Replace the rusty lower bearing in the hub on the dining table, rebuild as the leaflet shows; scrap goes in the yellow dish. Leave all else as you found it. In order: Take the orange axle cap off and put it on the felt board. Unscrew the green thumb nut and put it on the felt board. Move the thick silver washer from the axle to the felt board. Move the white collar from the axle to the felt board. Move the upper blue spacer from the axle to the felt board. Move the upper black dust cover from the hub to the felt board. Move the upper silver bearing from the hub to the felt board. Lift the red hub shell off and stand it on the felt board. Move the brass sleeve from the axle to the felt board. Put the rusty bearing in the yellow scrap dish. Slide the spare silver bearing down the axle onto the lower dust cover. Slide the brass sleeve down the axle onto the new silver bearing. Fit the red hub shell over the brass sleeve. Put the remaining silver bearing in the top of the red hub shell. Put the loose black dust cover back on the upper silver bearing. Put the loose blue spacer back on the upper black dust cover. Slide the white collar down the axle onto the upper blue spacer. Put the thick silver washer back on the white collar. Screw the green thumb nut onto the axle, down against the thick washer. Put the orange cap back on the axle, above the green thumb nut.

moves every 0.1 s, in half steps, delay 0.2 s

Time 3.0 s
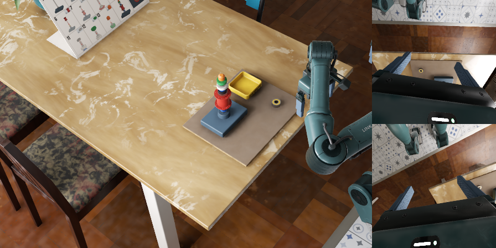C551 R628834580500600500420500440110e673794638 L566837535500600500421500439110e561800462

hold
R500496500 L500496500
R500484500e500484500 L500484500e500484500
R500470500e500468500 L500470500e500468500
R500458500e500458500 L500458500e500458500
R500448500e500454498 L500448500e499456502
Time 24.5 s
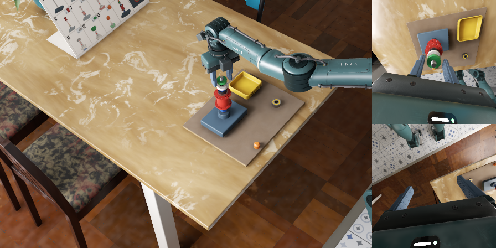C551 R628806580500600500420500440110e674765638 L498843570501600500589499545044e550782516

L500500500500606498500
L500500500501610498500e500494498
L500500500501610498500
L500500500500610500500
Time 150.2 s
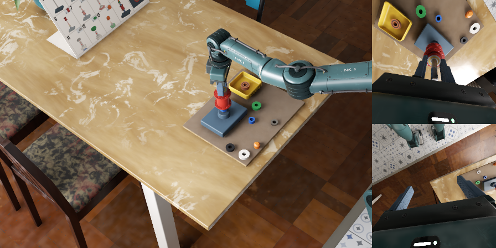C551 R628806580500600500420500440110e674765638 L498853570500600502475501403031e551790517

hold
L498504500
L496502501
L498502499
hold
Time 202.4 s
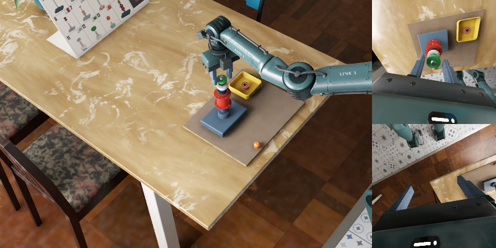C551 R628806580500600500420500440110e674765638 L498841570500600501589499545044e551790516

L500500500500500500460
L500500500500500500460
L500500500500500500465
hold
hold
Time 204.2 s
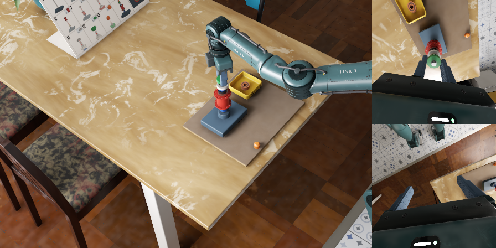C551 R628806580500600500420500440110e674765638 L498841570500600502514502401033e550787515

L500500500498610500500
L500500500498610500500e498490500
L500500500498612500500
L500500500498612500500
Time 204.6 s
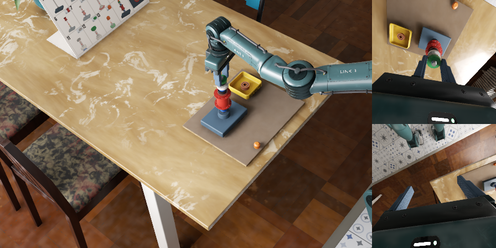C551 R628806580500600500420500440110e674765638 L498841570500600502437501422033e550787515

L500500502498610500500
L500500502500610500500
L500500502500610500500
L500500502500610500500
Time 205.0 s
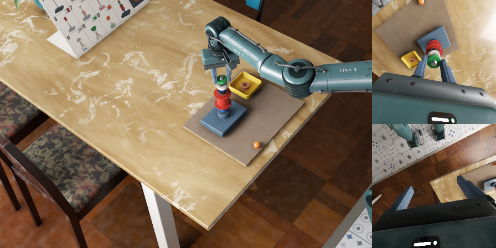C551 R628806580500600500420500440110e674765638 L498841570500600501400500495033e550786515

L500500502500612500500e501492496
L500500502500612500500
L500500502500610500500
L502500500500610500500
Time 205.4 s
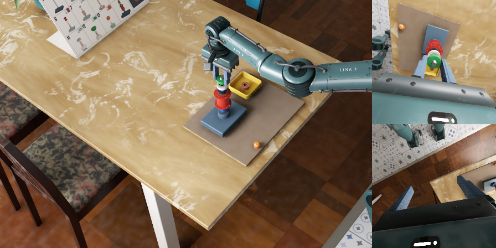C551 R628806580500600500420500440110e674765638 L498841570500600501429499570033e550785515

L502500500500610500500
L502500500500610500500
L502500500500610500500
L502500500500586500500e498492499
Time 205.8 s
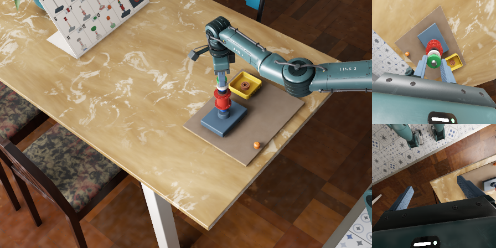C551 R628806580500600500420500440110e674765638 L498841570500600501504499600033e550785515

L502500500500542500500
hold
hold
L502500500500500500510
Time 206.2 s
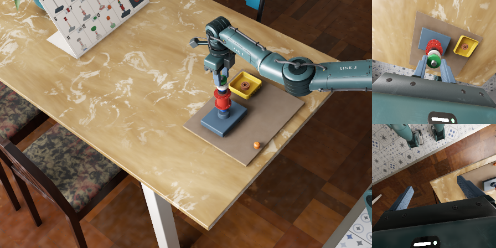C551 R628806580500600500420500440110e674765638 L498841570500600501559499580033e550784515

hold
hold
hold
L498502499500492500500
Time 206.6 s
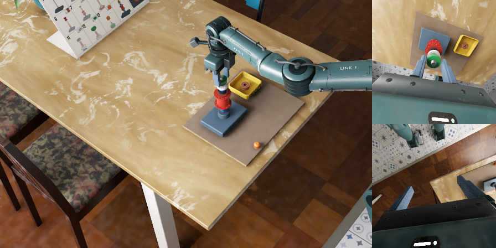C551 R628806580500600500420500440110e674765638 L498841570500600501560499580041e550784515

L498500499500454500500
L500500500500412500500
L500500500500392500500
L500500500500390500500
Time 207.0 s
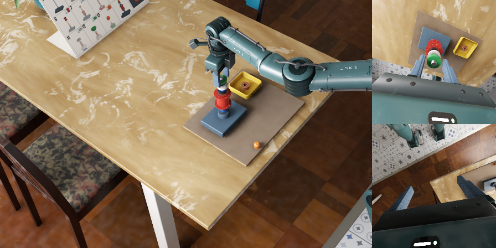C551 R628806580500600500420500440110e674765638 L498842570500600501548499588043e550784515

L500500500500390500500
L500500500500390500500
L500500500500390500500e500498500
L500500500500390500500
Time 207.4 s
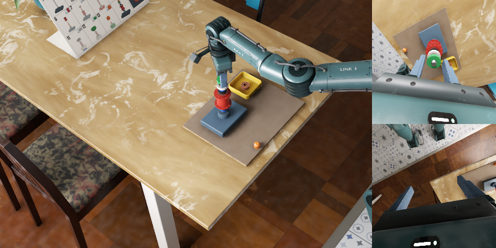C551 R628806580500600500420500440110e674765638 L498842570500600501469499595043e550786515

L500500500500390500500
L502500500500390500500
L500500502500390500500
L500500500500388500500e500498500
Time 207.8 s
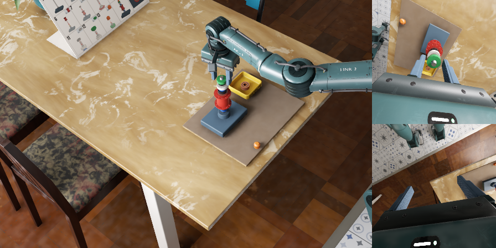C551 R628806580500600500420500440110e674765638 L498842570500600501409500541043e550786515

L500500500500388500500
L500500498500390500500
L500500500500390500500
L500500500500390500500
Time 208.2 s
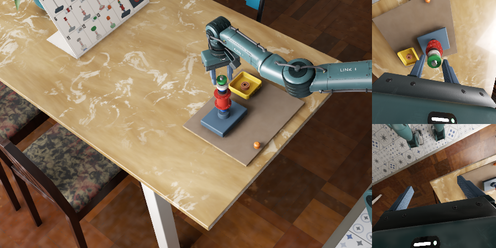C551 R628806580500600500420500440110e674765638 L498841570500600501409500460043e550786515

L500500500500390500500
L500500500500390500500e500498500
L500500500500390502500
L500500500500390502500
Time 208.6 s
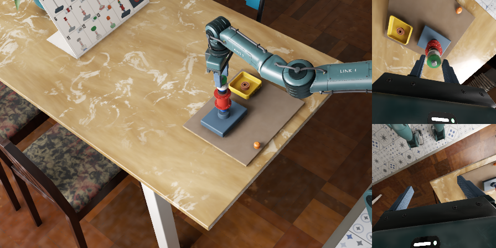C551 R628806580500600500420500440110e674765638 L498842570500600501468501405043e551788516

L500500500502390500500
L500500500502390500500
L500500500500390500500
L500500500500390500500e500500500
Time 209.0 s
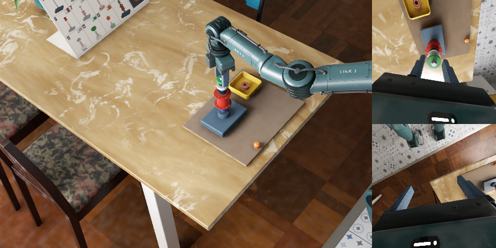C551 R628806580500600500420500440110e674765638 L498842570500600501548501412043e551788516

L500500500500390500500
L500500500500390500500
L500500500500390500500
L500500500500396500500
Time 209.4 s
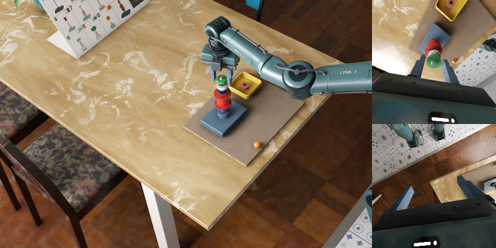C551 R628806580500600500420500440110e674765638 L498842570500600501597500476043e551789516

L500500500500436500500e500496498
L500500500500478500500
hold
hold
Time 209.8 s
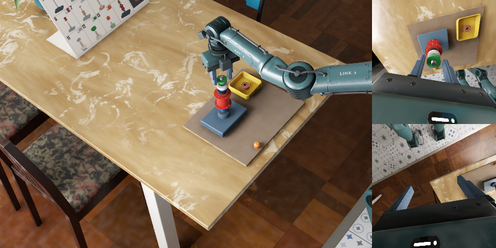C551 R628806580500600500420500440110e674765638 L498842570500600501590499543043e551789516

L500500502500500500460
L500500502500500500460
L500500500500500500462
hold
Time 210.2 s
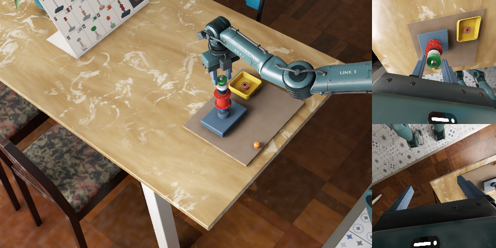C551 R628806580500600500420500440110e674765638 L498842570500600501589499545034e551789516

L500500500500508500500
L500500500500546500500
L500500500500588500500
L500500500500606500500
